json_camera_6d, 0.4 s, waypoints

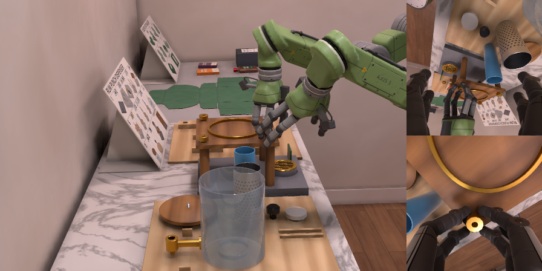R 175 -6 1496, 4 93 35, 57 -31 76, 12, tips 18 -13 147, 18 15 147, -18 15 147, -18 -15 147. L 205 -10 1309, -21 59 78, -91 18 -38, 126, tips 18 74 146, 18 -74 147, -18 -74 147, -18 74 146. Base. Camera 697, -4 -94 -35
{"right": {"position": [0.175, -0.006, 1.496], "rotation": [-0.818, -0.175, 0.548, 0.574, -0.311, 0.758], "gripper": 0.012, "thumb": [0.018, -0.013, 0.147], "index": [0.018, 0.015, 0.147], "middle": [-0.018, 0.015, 0.147], "ring": [-0.018, -0.015, 0.147]}, "left": {"position": [0.205, -0.010, 1.309], "rotation": [0.364, 0.784, -0.503, -0.908, 0.178, -0.379], "gripper": 0.126, "thumb": [0.018, 0.074, 0.146], "index": [0.018, -0.074, 0.147], "middle": [-0.018, -0.074, 0.147], "ring": [-0.018, 0.074, 0.146]}, "base": [0.000, 0.000, 0.000]}

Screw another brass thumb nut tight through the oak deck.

{"right": {"position": [0.175, -0.006, 1.496], "rotation": [-0.806, -0.178, 0.565, 0.591, -0.304, 0.747], "gripper": 0.000, "thumb": [0.018, -0.005, 0.147], "index": [0.018, 0.005, 0.147], "middle": [-0.018, 0.007, 0.147], "ring": [-0.018, -0.006, 0.147]}, "left": {"position": [0.205, -0.010, 1.309], "rotation": [0.364, 0.784, -0.504, -0.908, 0.178, -0.379], "gripper": 0.126, "thumb": [0.018, 0.073, 0.147], "index": [0.018, -0.074, 0.147], "middle": [-0.018, -0.074, 0.147], "ring": [-0.018, 0.074, 0.146]}, "base": [0.000, 0.000, 0.000]}
